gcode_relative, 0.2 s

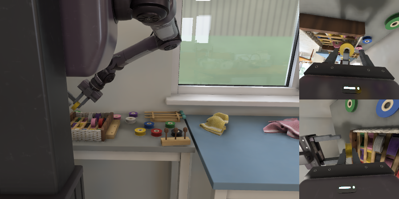R 507 122 113, 1 70 -71, -2 -71 -70, 18. L 515 156 123, 1 -70 -72, 100 3 -1, 68. Camera -468 -228 411, 96 0 -27, 0 -100 1

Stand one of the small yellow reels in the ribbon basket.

T1 G91 G1 X-15.9 Y-11.3 Z1.1 A-5.8 B-0.2 C0.1 S0.4
T2 G91 G1 X23.1 Y11.4 Z-2.4 A2.8 B0.7 C5.6 S68.4
